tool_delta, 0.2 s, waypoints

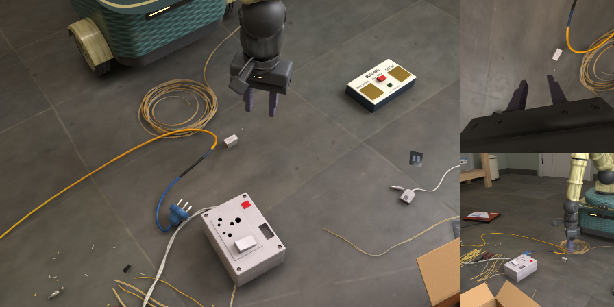R 35 660 624, 0 100 0, -95 0 31, 39. Camera 776, -3 79 61, 100 4 0

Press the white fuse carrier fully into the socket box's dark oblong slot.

R509524516500499532500
